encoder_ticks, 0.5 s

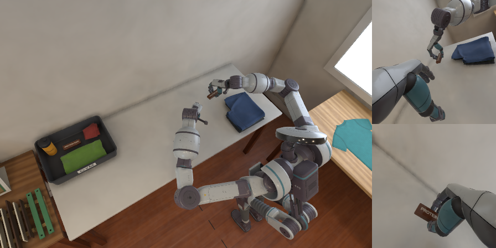R joints 128 31 -78 100 59 -81 58, 837 5 186, 7 2 -100, 98 17 7, 31, tips 22 31 153, 30 83 155, 6 83 154. L joints 149 74 -92 111 110 -61 -11, 686 296 262, 9 -9 -99, -65 75 -13, 94, tips 21 -1 154, 30 -115 155, 6 -115 155. Torso joints 274. Base. Camera 40 933 1546, 41 -36 -84, -55 -83 8
3504,2403,1165,3188,2718,1130,2713,31,22,31,153,30,83,155,6,83,154,3738,2885,999,3316,3305,1350,1925,94,21,-1,154,30,-115,155,6,-115,155,274,0,0,2048

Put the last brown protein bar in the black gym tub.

3504,2403,1165,3187,2718,1130,2713,16,23,44,150,29,74,152,6,79,153,3738,2885,999,3316,3305,1351,1925,94,21,-1,154,30,-115,155,6,-115,155,274,2,25,2048
